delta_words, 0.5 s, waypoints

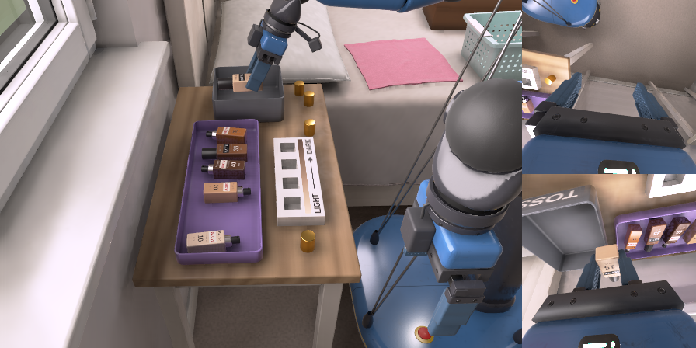R -29 502 861, -42 91 -3, 6 -1 -100, 34. L 184 437 286, 0 100 0, 1 0 -100, 94. Base. Camera 626, -2 67 74, 100 2 0

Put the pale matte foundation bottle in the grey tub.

R right 10 down 23 away 117 cw 2 close 34 L right 0 B500500500
